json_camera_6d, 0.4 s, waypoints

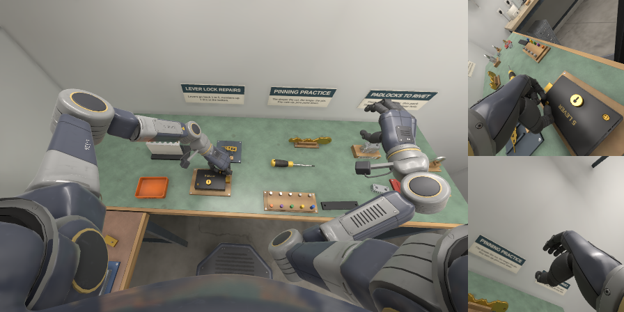R 382 -99 515, 8 -31 95, 7 -95 -31, 50, tips 15 14 124, 21 79 126, 4 79 125, -12 80 122, -28 82 109. L -57 71 783, 1 52 85, -94 -29 18, 6, tips 18 -32 106, 18 -62 108, 6 -43 74, -10 -40 66, -21 -39 59. Base. Head 3 58. Camera 739, 0 -53 -85
{"right": {"position": [0.382, -0.099, 0.515], "rotation": [-0.994, -0.092, 0.059, 0.069, -0.947, -0.314], "gripper": 0.050, "thumb": [0.015, 0.014, 0.124], "index": [0.021, 0.079, 0.126], "middle": [0.004, 0.079, 0.125], "ring": [-0.012, 0.080, 0.122], "little": [-0.028, 0.082, 0.109]}, "left": {"position": [-0.057, 0.071, 0.783], "rotation": [-0.346, 0.802, -0.487, -0.938, -0.293, 0.184], "gripper": 0.006, "thumb": [0.018, -0.032, 0.106], "index": [0.018, -0.062, 0.108], "middle": [0.006, -0.043, 0.074], "ring": [-0.010, -0.040, 0.066], "little": [-0.021, -0.039, 0.059]}, "base": [0.000, 0.000, 0.000], "head": [0.054, 1.012]}

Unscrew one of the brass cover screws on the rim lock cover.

{"right": {"position": [0.381, -0.099, 0.514], "rotation": [-0.995, -0.093, 0.045, 0.074, -0.948, -0.308], "gripper": 0.050, "thumb": [0.015, 0.014, 0.124], "index": [0.021, 0.080, 0.126], "middle": [0.004, 0.079, 0.125], "ring": [-0.012, 0.080, 0.122], "little": [-0.027, 0.082, 0.109]}, "left": {"position": [-0.058, 0.073, 0.783], "rotation": [-0.952, 0.260, -0.164, -0.307, -0.810, 0.500], "gripper": 0.006, "thumb": [0.018, -0.032, 0.106], "index": [0.018, -0.062, 0.107], "middle": [0.006, -0.044, 0.074], "ring": [-0.010, -0.040, 0.066], "little": [-0.021, -0.039, 0.060]}, "base": [0.000, 0.000, 0.000], "head": [0.055, 1.012]}
